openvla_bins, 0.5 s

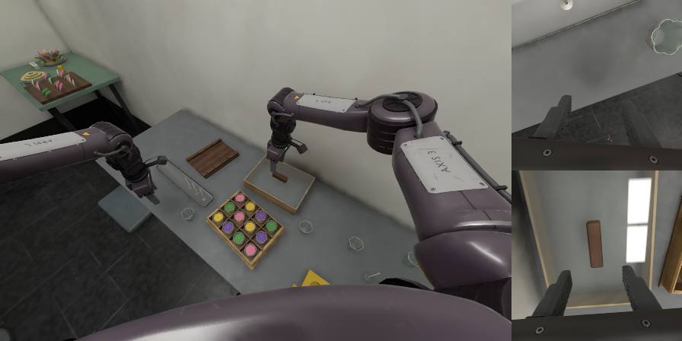R 89 -25 762, 0 62 79, -55 65 -51, 58. L -382 90 696, 0 62 79, 45 70 -55, 58. Base. Head -9 52. Camera 1572, 0 -62 -79

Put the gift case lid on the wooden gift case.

137 144 139 128 128 128 135 129 128 127 128 128 128 134 128 128 128 128 128
